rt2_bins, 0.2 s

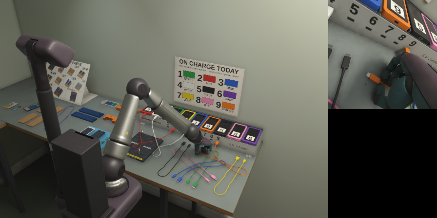R 562 -205 816, 0 0 -100, 95 -30 0, 5, tips 18 32 107, 18 62 108, 7 44 74, -10 40 66, -21 39 59. Base. Camera -618 -636 1802, 76 43 -49, 49 -87 0

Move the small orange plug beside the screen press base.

0 128 128 128 128 128 128 255 128 130 128 128 126 128 128 128 128 128 128 128 128 128 128 128 128 128
